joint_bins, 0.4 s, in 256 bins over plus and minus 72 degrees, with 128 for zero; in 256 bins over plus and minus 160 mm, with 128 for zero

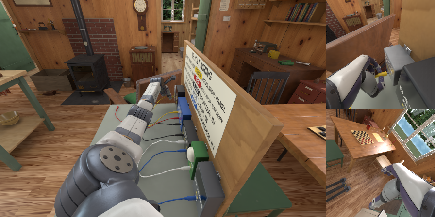R joints 11 117 22 87 115 -85 7, 428 -488 497, 0 0 -100, 100 0 0, 96, tips 15 -12 123, 21 106 124, 4 106 125, -13 107 122, -28 104 102. L joints 49 51 9 33 35 -53 24, 599 771 75, 41 -21 -89, -45 -89 1, 1, tips 17 -34 106, 20 -56 108, 6 -45 62, -10 -44 56, -22 -42 50. Torso joints 651. Base. Head 58 35. Camera 96 75 580, 43 69 -57, 85 -53 0

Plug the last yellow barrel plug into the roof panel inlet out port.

128 128 128 128 128 128 128 255 128 128 128 128 128 128 128 128 128 128 128 128 128 128 128 128 128 128 128 128 128 128 0 129 121 123 129 134 123 128 128 128 128 128 128 128 128 128 128 128 128 128 128 128
